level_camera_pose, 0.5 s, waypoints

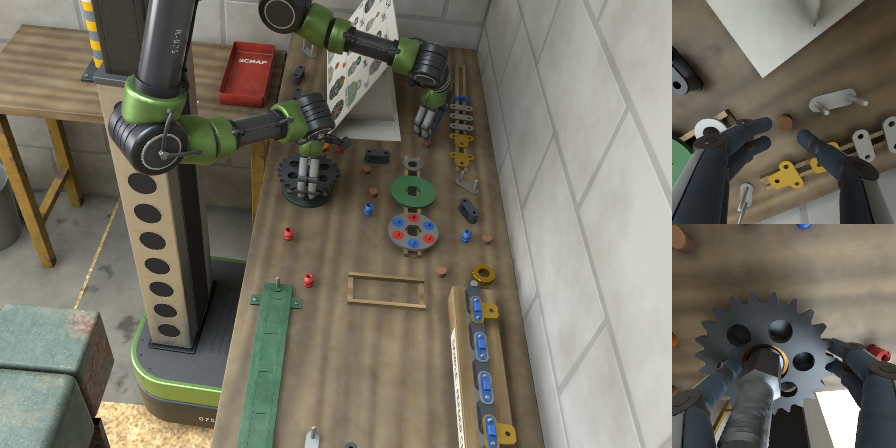R 18 1011 1110, -1 100 0, -6 0 -100, 90, tips 0 -53 145, 12 53 147, -12 54 147. L 318 1019 1322, 0 100 0, 64 0 77, 27, tips 0 23 145, 12 -21 147, -12 -21 146. Base. Camera 1894, 6 72 69, 100 -8 0
R504753528499600500494500400090t500500500i500500500m500500500 L580755581500600500564500577027t500500500i500500500m500500500 B500500500

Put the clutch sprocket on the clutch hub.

R504753528499600500494500400075t500526499i500478499m500478500 L580755580500600500564500577028t500501500
